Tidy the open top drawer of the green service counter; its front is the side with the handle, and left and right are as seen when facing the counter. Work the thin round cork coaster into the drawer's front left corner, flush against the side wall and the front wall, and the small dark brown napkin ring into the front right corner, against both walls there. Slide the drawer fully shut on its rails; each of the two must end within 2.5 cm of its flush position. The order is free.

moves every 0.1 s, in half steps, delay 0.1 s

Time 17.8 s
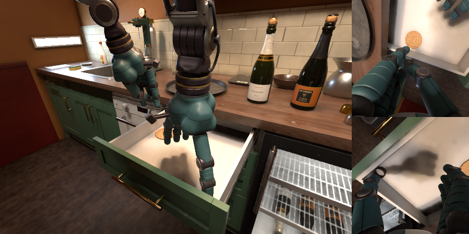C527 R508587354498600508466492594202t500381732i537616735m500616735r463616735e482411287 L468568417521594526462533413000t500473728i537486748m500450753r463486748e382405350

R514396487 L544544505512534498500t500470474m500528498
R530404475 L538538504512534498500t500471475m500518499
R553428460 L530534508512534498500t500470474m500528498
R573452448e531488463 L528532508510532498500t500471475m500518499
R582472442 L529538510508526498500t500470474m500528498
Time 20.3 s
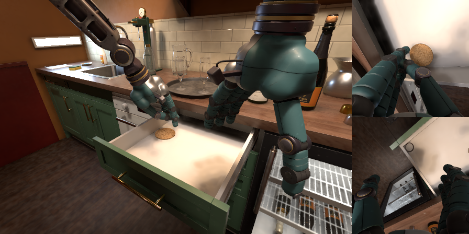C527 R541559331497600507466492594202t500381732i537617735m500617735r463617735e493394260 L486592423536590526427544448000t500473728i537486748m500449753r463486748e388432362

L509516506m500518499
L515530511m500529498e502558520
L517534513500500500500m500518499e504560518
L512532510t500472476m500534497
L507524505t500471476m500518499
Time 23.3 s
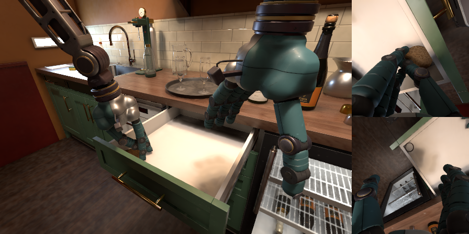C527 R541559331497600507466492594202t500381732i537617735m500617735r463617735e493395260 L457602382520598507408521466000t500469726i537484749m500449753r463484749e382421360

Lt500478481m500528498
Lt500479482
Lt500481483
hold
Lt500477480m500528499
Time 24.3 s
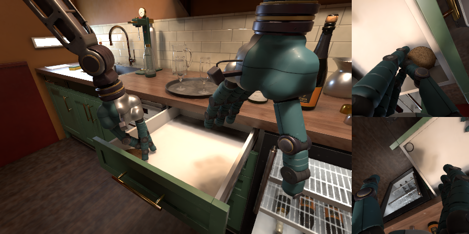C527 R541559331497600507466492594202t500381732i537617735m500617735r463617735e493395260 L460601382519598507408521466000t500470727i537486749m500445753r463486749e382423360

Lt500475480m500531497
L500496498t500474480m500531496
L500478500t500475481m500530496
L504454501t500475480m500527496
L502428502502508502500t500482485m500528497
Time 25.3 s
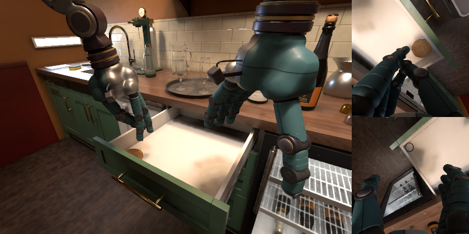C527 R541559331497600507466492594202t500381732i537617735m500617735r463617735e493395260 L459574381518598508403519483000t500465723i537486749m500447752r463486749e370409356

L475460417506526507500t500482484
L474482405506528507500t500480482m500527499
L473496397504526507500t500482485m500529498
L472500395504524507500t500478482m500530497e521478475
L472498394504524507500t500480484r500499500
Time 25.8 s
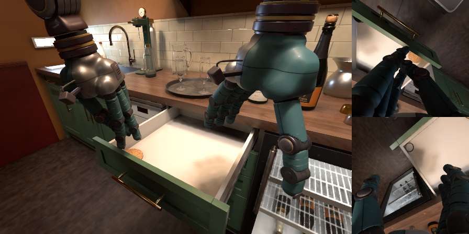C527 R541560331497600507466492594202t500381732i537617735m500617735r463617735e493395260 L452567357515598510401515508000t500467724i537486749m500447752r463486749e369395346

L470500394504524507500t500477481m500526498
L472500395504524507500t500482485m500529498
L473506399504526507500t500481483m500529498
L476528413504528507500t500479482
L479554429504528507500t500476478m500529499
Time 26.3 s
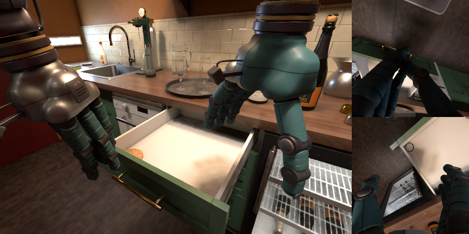C527 R541559331497600507466492594202t500381732i537617735m500617735r463617735e493395260 L445568330513598512406509532000t500465724i537486749m500446752r463485749e376387335

L485580458504524507500t500482484
L491596486504522507500t500479481m500527499
L496598503501522506500t500478482m500531498
L498590511503522504500t500481485m500531497
L507564523502516502500t500479483
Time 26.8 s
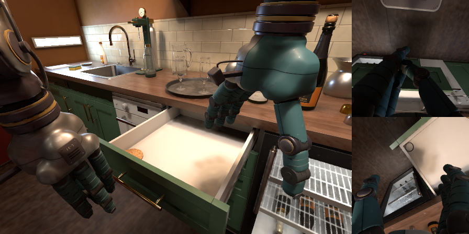C527 R541560331497600507466492594202t500381732i537617735m500617735r463617735e493395260 L443593323509599514415500553000t500466724i537486749m500446753r463485749e396403340

L517536535t500475479m500526498
L526512546t500482484m500529498
L531500549t500479482
L539496561504500497500t500480482
L553496581t500483484
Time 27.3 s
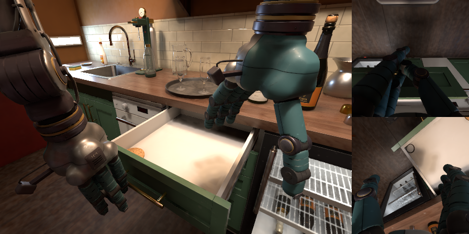C527 R541559331497600507466492594202t500381732i537617735m500617735r463617735e493395260 L449600333509599514418500557000t500464723i537486749m500446752r463485749e401412344

L559496590505498495500t500481483m500530499
L562496593505498495500t500480482m500530499
L560496594505500495500t500475478m500527499
L560494594507500494500t500481484m500531498r500501500
L560496592507498494500t500478482m500531497r500501500
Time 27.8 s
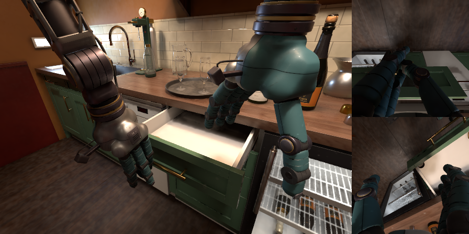C527 R541560331497600507466492594202t500381732i537617735m500617735r463617735e493395260 L465601356511598516418500558000t500466724i537486749m500444753r463485749e404415344

L560496592507498494500e496544529
L560496592t500481486m500529497
L560496592507500493500t500481484
L560496592t500480483
L560496592509498492500t500477479r500502499
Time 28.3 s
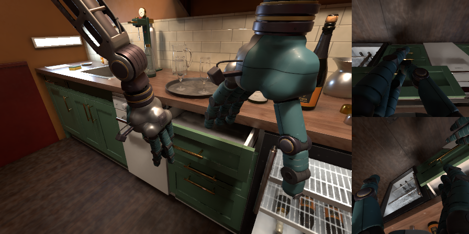C527 R541560331497600507466492594202t500381732i537617735m500617735r463617735e493394260 L482602380513597519418499558000t500464723i537486749m500446752r463484749e402427352

L560496592t500483485m500530498r500503499
L559496588509500494500t500481483m500530499e508564519
L554496583509500492500t500484485e509560514
L546496574t500481483m500530498e514554507
L537496560507498493500t500476479m500526499r500503500e513544503
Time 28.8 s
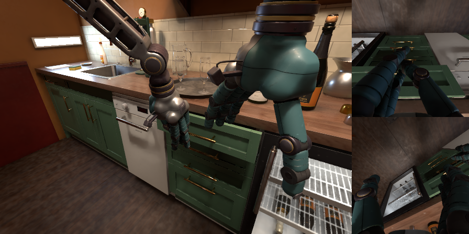C527 R541560331497600507466492594202t500381732i537617735m500617735r463617735e493394260 L498602404515596522418500558000t500466724i537486749m500445752r463484749e403444358

R498496498 L527496543t500481485m500530497e513536501
L521496532t500479483m500527498e512530500
L517496525t500479484m500530496e510530500
L512494520t500483486m500530497r500501500e509528502
L509496514t500482485
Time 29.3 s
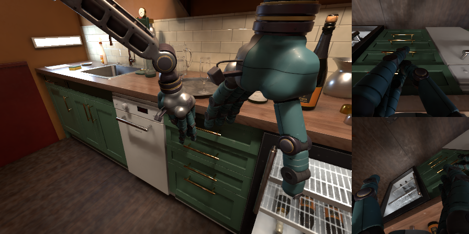C527 R541560331497600507466492594202t500381732i537617735m500617735r463617735e493394260 L505602414517596524418500557000t500463723i537486749m500446752r463486749e405453359

L503496505t500482484r500501499
L498496500t500485486m500531499r500497500
Lt500481483r500497500
Lt500478479m500531499r500499500
Lt500482484m500528499
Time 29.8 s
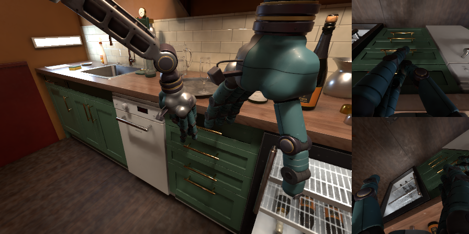C527 R541560331497600507466492594202t500381732i537617735m500617735r463617735e493394260 L506602416517595525418500557000t500464723i537486749m500444752r463485749e405454359

L490492484t500480483m500532498
L477484466t500482486m500532497
L462478447t500479483
L454474436t500479484m500528497
L454476436t500483486m500530497
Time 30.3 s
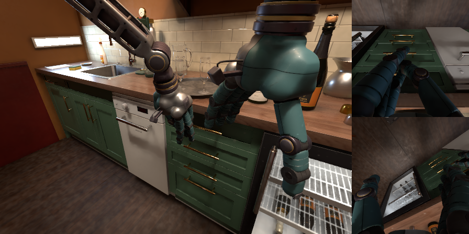C527 R541560331497600507466492594202t500381732i537617735m500617735r463617735e493394260 L501599407519595526418501557000t500463723i537486749m500445752r463485749e404445358

L460478443t500483485
L466484454t500482484m500531498
L472486465t500485486
L481490475t500482484m500531499
L487494484t500484485m500531499
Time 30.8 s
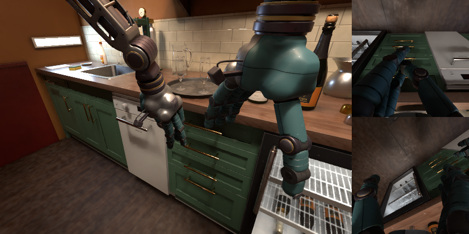C527 R541560331497600507466492594202t500381732i537617735m500617735r463617735e493395260 L491595395519595526418501557000t500463723i537486749m500445752r463485749e402429353

L494496491t500478480m500531498
Lt500483486m500528498
Lt500481484m500531497
Lt500483487m500529497
Lt500482485m500530497
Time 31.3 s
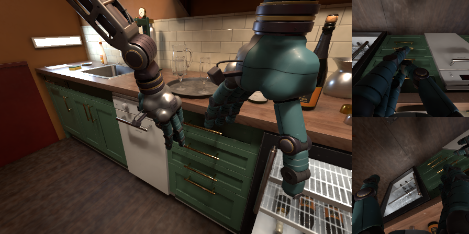C527 R541560331497600507466492594202t500381732i537617735m500617735r463617735e493395260 L491594393518595525418500557000t500464723i537486749m500446752r463485749e402428353

Lt500480484m500530498
L496496499t500484486
L494496499t500482484
Lt500484486
Lt500482484
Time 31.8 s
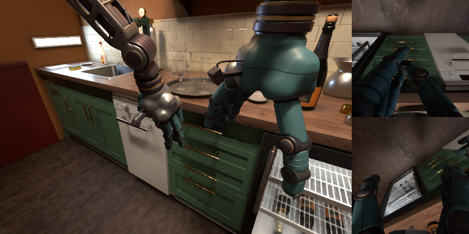C527 R541560331497600507466492594202t500381732i537617735m500617735r463617735e493394260 L490594393517595525418500557000t500463722i537486749m500445752r463485749e401428353

Lt500484487m500531497
Lt500482485
Lt500480483m500530497
Lt500483485m500530498
Lt500481484
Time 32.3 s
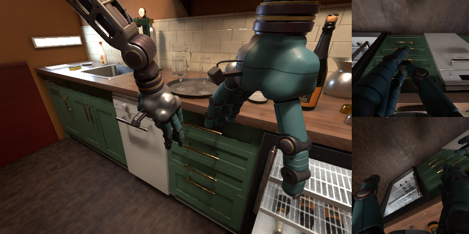C527 R541560331497600507466492594202t500381732i537617735m500617735r463617735e493394260 L490594393517595525418500557000t500463722i537486749m500446751r463485749e401428353

Lt500483485
Lt500478481
Lt500484487
Lt500482485m500531497
Lt500484488
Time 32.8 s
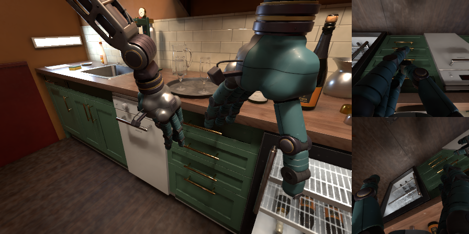C527 R541560331497600507466492594202t500381732i537617735m500617735r463617735e493394260 L490594393517595525418500557000t500463722i537486749m500445752r463485749e401428353

Lt500481484
Lt500478481m500530498
Lt500483485
Lt500485487
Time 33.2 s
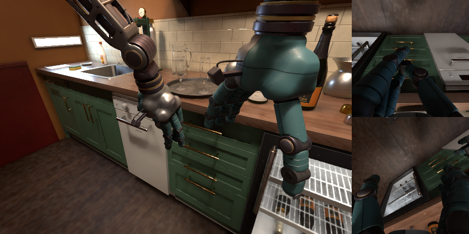C527 R541560331497600507466492594202t500381732i537617735m500617735r463617735e493394260 L490594393517595525418500557000t500462722i537486749m500445752r463485749e401428353

Lt500483485
Lt500482484
Lt500485486m500531499
Lt500479481m500531498
Lt500484487
Lt500482486m500529497
Lt500477481m500530497
Lt500482485m500530497
Lt500482484m500531498
Lt500485486
Lt500483484
Lt500485487
Lt500482485
Lt500480484m500531497
Lt500483486
Lt500481485
Lt500484487m500530498
Lt500482485m500531498
Lt500485486m500531499
Lt500482484
Lm500532498
Lt500484487m500532497
Lt500483486m500529498
Lt500484487m500531497
Lt500482485
Lt500484486
Lt500483485m500530498
Lt500484486
Lm500530499
Lm500531498
Lt500483486
Lt500477481m500529498
Lt500483487m500530497
Lt500481485
Lt500484488m500531496
Lt500482486m500531497
Lt500485487
Lt500483485m500533497
Lm500533498
hold
Lt500483485m500533499
Lt500483485m500532498
hold
Lt500485487m500531497
Lt500482485m500532497
Lm500531497
Lt500485488
Lt500485487
Lm500531498
hold
Lt500485486m500531499
Lm500531499
Lm500531498
Lt500483486m500528498
Lt500482486
Lm500529497
Lm500530496
Lt500481485
Lt500479483m500530497
Lt500483486m500533497
Lm500531498
Lt500484485m500534498
Lm500534498
Lm500532499
Lm500531498
Lt500480484
Lt500482485m500531497
Lt500484487m500531497
Lt500481485m500531497
Lt500478481
Lt500483486
Lt500479481m500531498
Lt500483485
Lt500486487m500531499
Lt500483485m500532498
Lt500485487
Lt500481485m500532497
Lt500483486
Lt500478482m500531497
Lt500482485
Lt500486488
Lt500486487m500531498
hold
Lm500531499
Lt500485486
Lt500484486m500531498
Lt500477480m500529498
Lt500480484
Lt500483487m500530497
Lt500483487
Lt500481485m500531496
Lt500484487m500531497
Lt500483486
Lt500483486m500533497
Lt500483485m500533498
hold
Lm500533499
Lt500483485m500532498
Lt500483485
Lt500485487m500531497
Lt500482485m500532497
Lt500482486m500531497
Lt500485488
hold
Lt500483485m500531498
hold
Lm500531499
Lm500532498
hold
Lt500483485m500532497
Lt500483486m500532497
hold
Lt500483486
Lt500485487
Lm500531498
hold
Lm500531499
Lt500485487m500531498
Lt500485487
Lt500484487m500530497
Lm500531497
Lt500484488m500530496
Lm500530497
Lt500485487m500531497
Lm500533497
Lm500533498
hold
Lt500485487m500532499
Lt500485486m500530499
Lt500484486m500531498
Lm500528498
Lt500477481m500528498
Lm500529497
Lm500531497
Lt500485488m500532496
Lt500483487
Lt500485488
Lt500482485m500531498
done
